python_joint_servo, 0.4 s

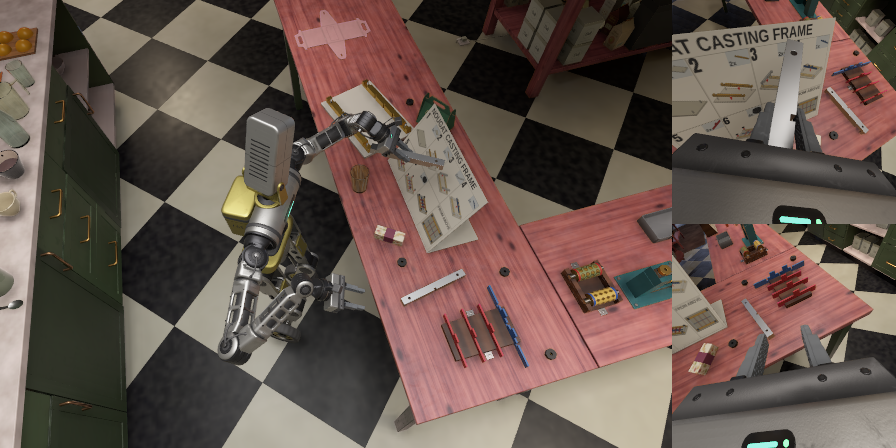R joints 64 84 -37 138 -111 67 45, 435 -266 1215, 83 18 -53, 21 -98 0, 46. L joints 70 58 -24 118 -116 100 35, 483 300 1274, 79 -6 -62, -7 -100 0, 28. Torso joints 473. Base. Camera 522 -729 2547, -15 47 -87, 97 25 -3
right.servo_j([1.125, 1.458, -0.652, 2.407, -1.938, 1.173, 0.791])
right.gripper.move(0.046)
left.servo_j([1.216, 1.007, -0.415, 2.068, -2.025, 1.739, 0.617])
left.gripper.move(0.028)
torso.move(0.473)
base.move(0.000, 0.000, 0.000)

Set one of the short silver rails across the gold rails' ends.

right.servo_j([1.122, 1.462, -0.653, 2.407, -1.941, 1.167, 0.791])
left.servo_j([0.872, 1.322, -0.078, 2.156, -1.877, 1.638, 0.624])
left.gripper.move(0.018)
